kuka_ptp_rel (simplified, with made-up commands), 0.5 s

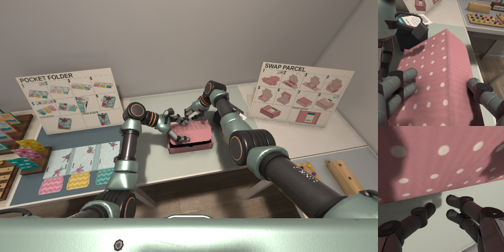R joints 46 -12 34 17 -74 -95, 637 -9 861, 6 43 -90, -18 89 41, 14, tips 0 -16 146, 12 15 146, -12 15 147. L joints 14 -5 88 49 -93 18, 507 16 938, 5 -81 -59, -99 -14 10, 72, tips 0 47 145, 12 -41 147, -12 -43 147. Torso joints 796. Base. Head 0 56. Camera 125 0 1545, 56 0 -83, 0 -100 0

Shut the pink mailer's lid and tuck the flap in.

R: PTP_REL {A1 -0.18, A2 0.04, A3 0.46, A4 0.09, A5 -1.74, A6 0.68}
R: GRIP(14.6)
L: PTP_REL {A1 -3.40, A2 -0.70, A3 3.31, A4 -1.47, A5 3.51, A6 -4.17}
L: GRIP(64.5)
L: SET_thumb({thumb_x 0.0, thumb_y -5.7, thumb_z 0.2})
L: SET_index({index_x 0.0, index_y 4.6, index_z 0.0})
L: SET_middle({middle_x 0.0, middle_y 2.4, middle_z 0.0})
